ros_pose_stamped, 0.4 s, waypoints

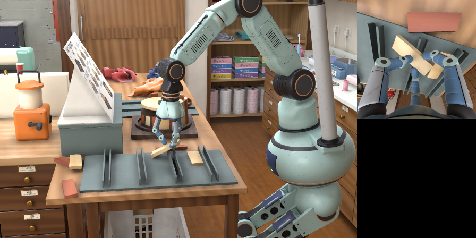R 434 195 65, 2 3 -100, -99 16 -2, 29, tips 0 -18 143, 23 9 145, -23 9 145. Base. Camera 464 1737 633, -4 -95 -30, -100 4 0
pose: {position: {x: 0.4337, y: 0.1945, z: 0.0646}, orientation: {x: -0.646, y: 0.763, z: 0.004, w: 0.018}}
gripper: {position: 0.0288}
thumb: {thumb_x: 0.0000, thumb_y: -0.0176, thumb_z: 0.1432}
index: {index_x: 0.0230, index_y: 0.0092, index_z: 0.1454}
middle: {middle_x: -0.0230, middle_y: 0.0094, middle_z: 0.1453}
base: {forward: 0.0000, left: 0.0000, turn_left: 0.000}

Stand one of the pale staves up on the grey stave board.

pose: {position: {x: 0.4349, y: 0.1931, z: 0.0600}, orientation: {x: -0.646, y: 0.763, z: 0.004, w: 0.018}}
gripper: {position: 0.0142}
thumb: {thumb_x: 0.0000, thumb_y: -0.0171, thumb_z: 0.1434}
index: {index_x: 0.0123, index_y: 0.0073, index_z: 0.1418}
middle: {middle_x: -0.0123, middle_y: 0.0073, middle_z: 0.1416}
base: {forward: -0.0001, left: 0.0002, turn_left: 0.000}
